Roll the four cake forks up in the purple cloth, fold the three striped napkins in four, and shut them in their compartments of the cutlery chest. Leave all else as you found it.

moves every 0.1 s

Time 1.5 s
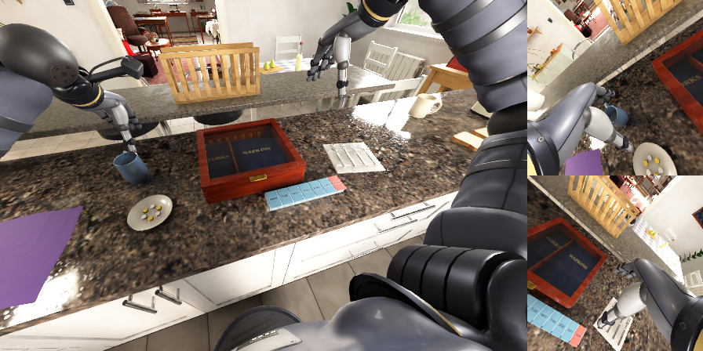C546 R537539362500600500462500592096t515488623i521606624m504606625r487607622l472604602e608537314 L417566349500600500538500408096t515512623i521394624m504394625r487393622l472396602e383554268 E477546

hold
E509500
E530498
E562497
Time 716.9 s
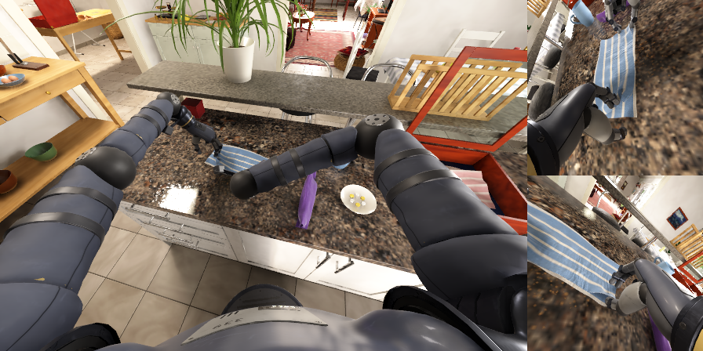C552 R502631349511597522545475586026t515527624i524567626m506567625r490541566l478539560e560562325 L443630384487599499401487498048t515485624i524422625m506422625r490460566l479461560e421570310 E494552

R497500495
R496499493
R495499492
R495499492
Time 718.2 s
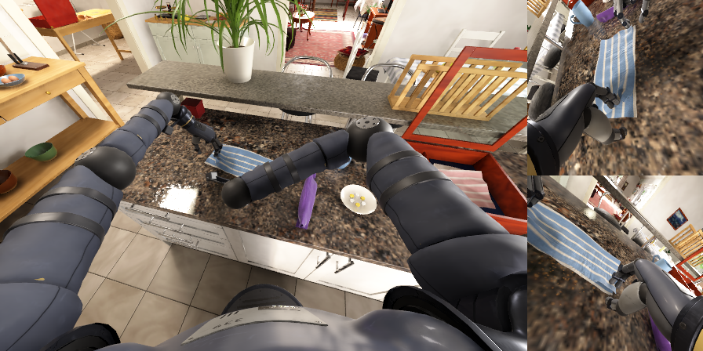C552 R498630342511597522543476587028t515525624i524568626m507568625r490540566l479539560e556563325 L443629384487599499401487498048t515485624i524422625m506422625r490460566l479461560e420570310 E494552

R496477500496490499500 L495492497501500499500
R495473500495487499500 L494490497501500498500
R494478504496486499500e513477501 L493490496500499498500
R495487507497485499500e512481500 L493489496500499498500
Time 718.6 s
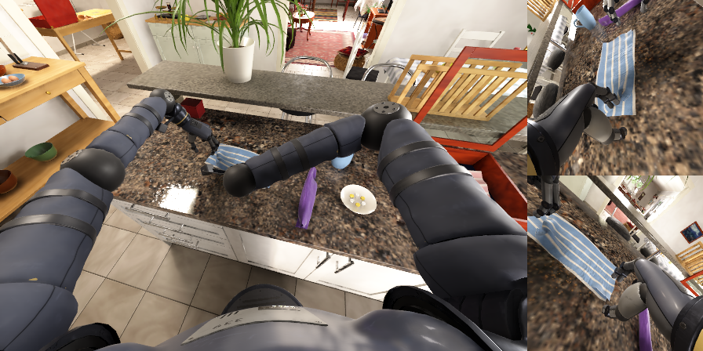C552 R496620343509598518527480594059t515510624i524584626m507584625r490540566l479539560e561555325 L441626383489599500401489497048t515485624i524422625m506422625r490460566l479461560e415570308 E494552

R496494510497484500500 L493490495
R496498512497484500500 L493491494500499498500
R496499513497484500500 L494492493
R495499513497484500500 L493493492500499498500e483497493
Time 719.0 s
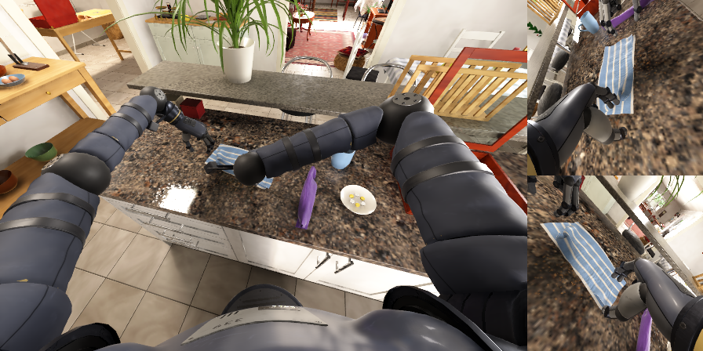C552 R494619348506599515503485599060t515509624i524584626m507584625r490540566l479539560e567551325 L438622380492600500400492496048t515485624i524422625m506422625r490460566l479461560e409570305 E494552

R495499512497484500500 L494494491e483498492
R495499512498484500500 L494495490500499499500
R496499513498484501500 L494496489500499499500
R496499513497484501500e512494497 L494496489500499499500
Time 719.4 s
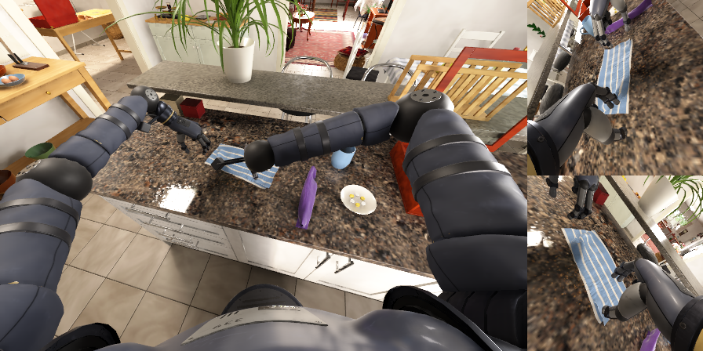C552 R492618353503599512479489597060t515509624i524584626m507584625r490540566l479539560e574549323 L435620376493600500400493495048t515485624i524422625m506422625r490460566l479461560e401570301 E494552

R496499512497485500500 L495497489500498498500
R495499512497485500500 L495497489
R495499513497484500500 L494497489500499499500
R495499513497484500500 L495497489500499499500
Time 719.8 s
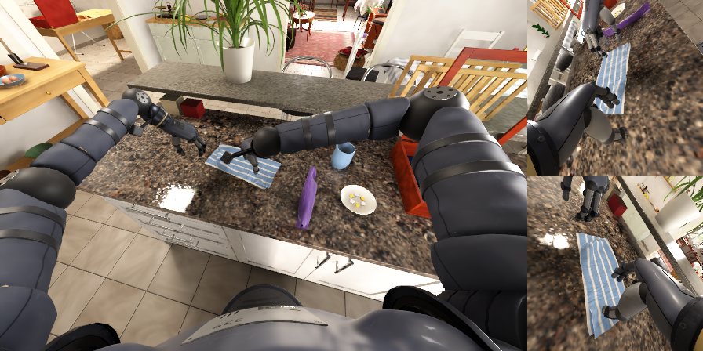C552 R490618359501600508457494590060t515509624i524584626m507584625r490540566l479539560e577547322 L433619371495600500400495493048t515485624i524422625m506422625r490460566l479461560e395571296 E494552

R495499512497484500500 L495497488
R496499512498484501500e502494499 L494497488499499499500
R496499512498484501500 L494497489499499498500
R495500513497484500500 L495497489500499498500
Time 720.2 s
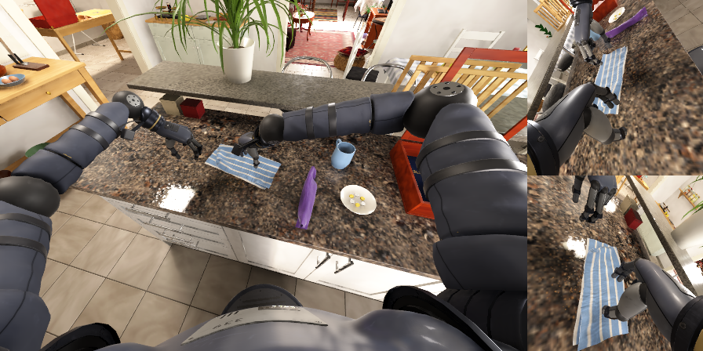C552 R488618364500600504436497577060t515509624i524584626m507584625r490540566l479539560e578545322 L430617366497600500400497491048t515485624i524422625m506422625r490460566l479461560e389572292 E494552

R494501514497484500500 L495497489
R493503515498484500500 L494496489500499499500
R491508516500484500500 L494496489500498499500
R490511517500484500500 L495497489500498499500
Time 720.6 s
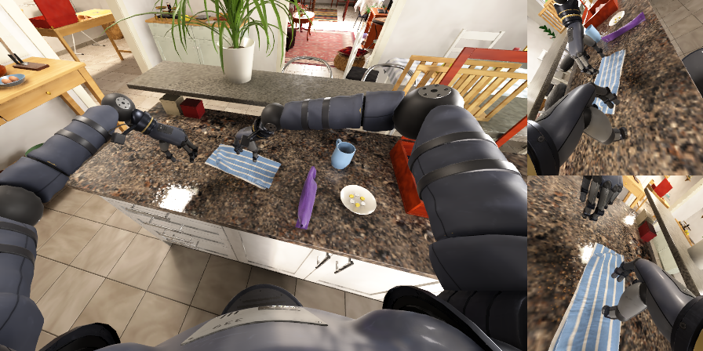C552 R484620370500600501420499560060t515509624i524584626m507584625r490540566l479539560e574548323 L428616361498600500401499489048t515485624i524422625m506422625r490460566l479461560e384572287 E494552

R491511514500487500500 L496498491
R493508510501491500500 L497498494500500499500
R497504505501495500500 L499499497
R500501501
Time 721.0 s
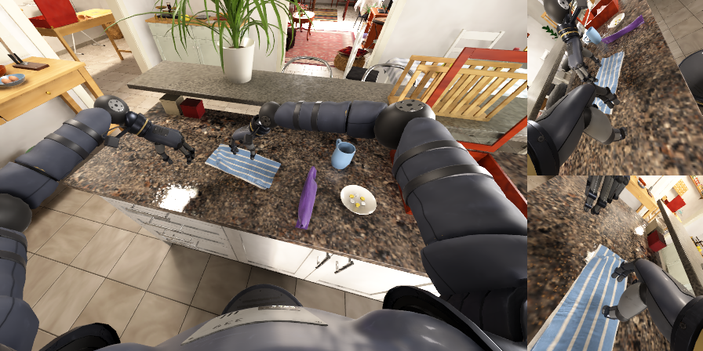C552 R481623375500600501412499548060t515509624i524584626m507584625r490540566l479539560e569555324 L427615359500600501401500488048t515485624i524422625m506422625r490460566l479461560e382572284 E494552

hold
hold
R500503500
R500506500
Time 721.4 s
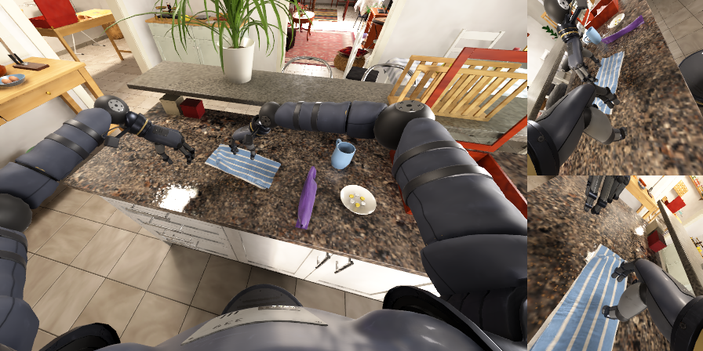C552 R481624375500600501412499548060t515509624i524584626m507584625r490540566l479539560e569555324 L427615359500600500401500488048t515485624i524422625m506422625r490460566l479461560e382572284 E494552

R500509500
R499510501e497504500
R499512501e496503500
R499512500
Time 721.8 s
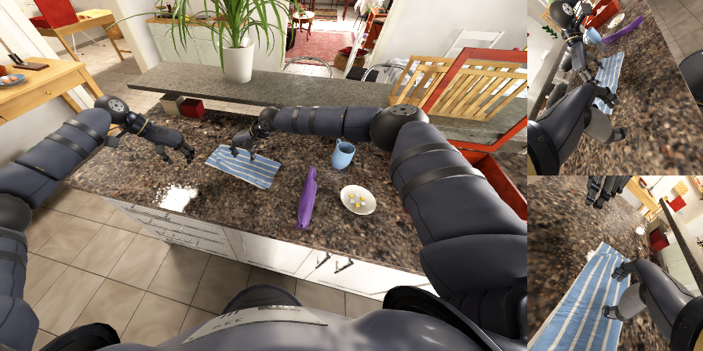C552 R481628375500600501412499548060t515509624i524584626m507584625r490540566l479539560e568557324 L427615359500600500401500488048t515485624i524422625m506422625r490460566l479461560e382572284 E494552

R500512500
R500511501500500501500
R500509500
R500507500
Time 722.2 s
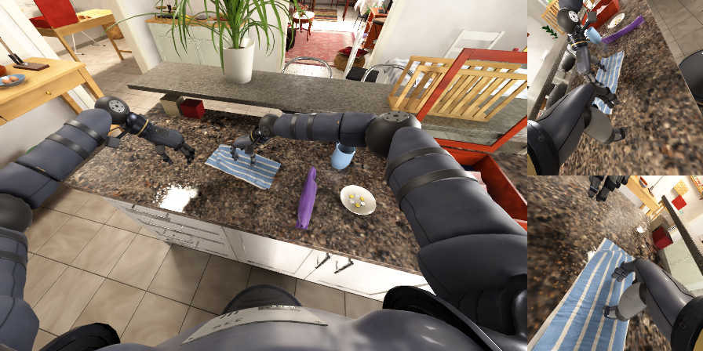C552 R481633375499600501412499548060t515509624i524584626m507584625r490540566l479539560e567560324 L427616359500600500401500488048t515485624i524422625m506422625r490460566l479461560e382572284 E494552

hold
hold
hold
R501501499
R501503499
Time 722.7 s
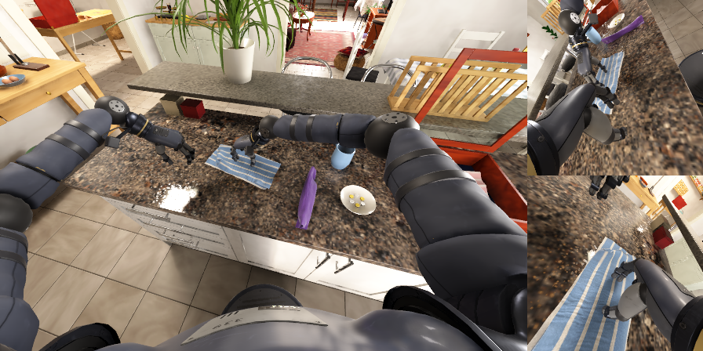C552 R481634375499600501412499548060t515509624i524584626m507584625r490540566l479539560e567561324 L427616359500600500401500488048t515485624i524422625m506422625r490460566l479461560e382572284 E494552

R500505500
R500506500
R500508500
hold
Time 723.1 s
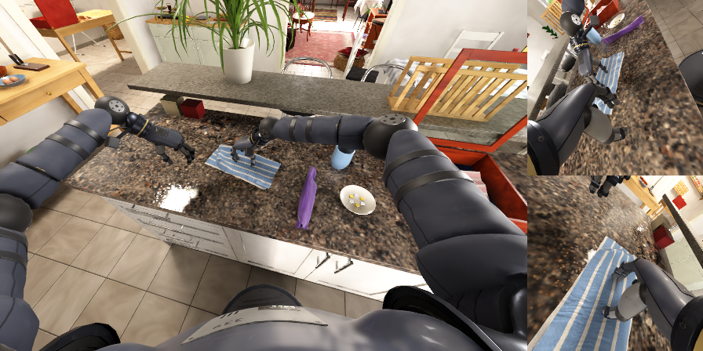C551 R481635376499600501412498548061t515508624i524584626m507584625r490540566l479539560e566562325 L427616359500600501401500488048t515485624i524422625m506422625r490460566l479461560e382572284 E494552

R501509500
hold
Rt501502501m500501500
hold
Rt501503500
Rt501503500
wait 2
